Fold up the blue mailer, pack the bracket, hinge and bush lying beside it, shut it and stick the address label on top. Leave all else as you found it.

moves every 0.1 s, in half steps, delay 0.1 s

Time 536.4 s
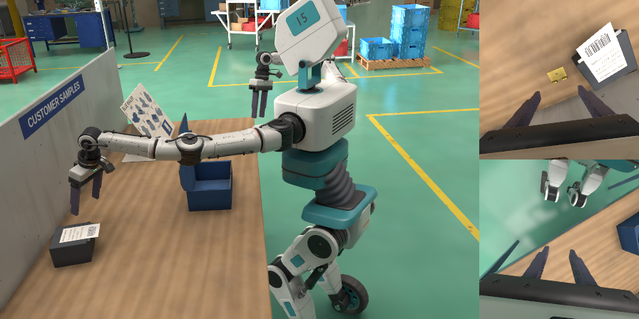C525 R509664716485597480442475423052e591611749 L357676556468594512466500406097e452626549

hold
L500500502
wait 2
L500504502500498500500
L496526502500486500500
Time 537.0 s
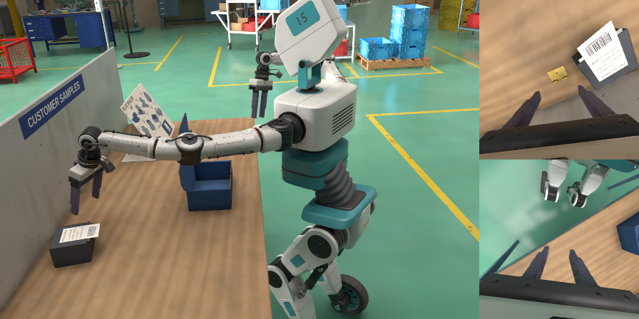C525 R509664716485597480442475423052e591611749 L357676557468594512466500406097e452626549

Re500500500 L490548501500474500500e502514494
L488558501500468500500
L488558501500470500500
L490560501500482500500
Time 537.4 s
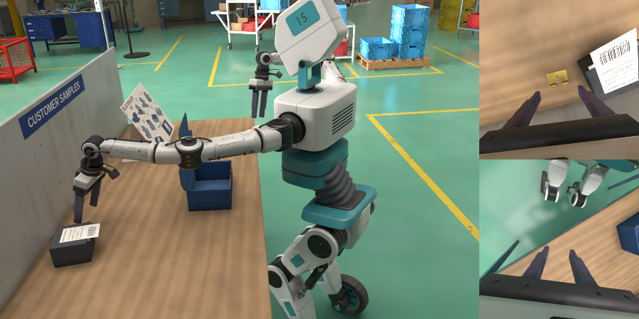C525 R509664716485597480442475423052e591611749 L355686557467594505485500401097e452629548

L490556501500492500500
L492546501
L496532502
L498516500
